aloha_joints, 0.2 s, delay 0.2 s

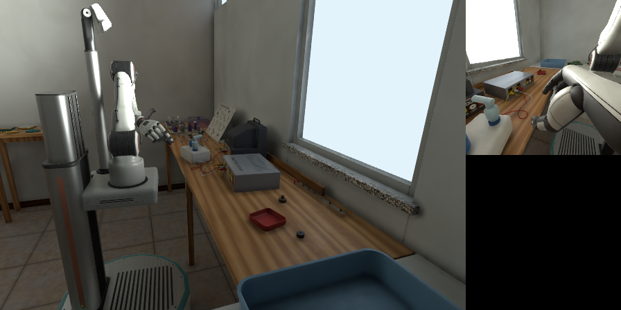R joints -91 27 107 -88 134 143, 257 352 963, 68 -20 -71, 11 -93 36, 46, tips 21 20 177, 21 113 178, 9 61 105, -14 57 94, -30 56 85. Torso joints 462. Base. Camera 240 -1221 1358, 23 93 -30, 97 -24 2
[-1.585, 0.478, 1.871, -1.535, 2.338, 2.492, 0.34, 0.021, 0.020, 0.177, 0.021, 0.113, 0.178, 0.009, 0.061, 0.105, -0.014, 0.057, 0.094, -0.030, 0.056, 0.085, 0.462, 0.000, 0.000, 0.000]

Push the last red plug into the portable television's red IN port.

done
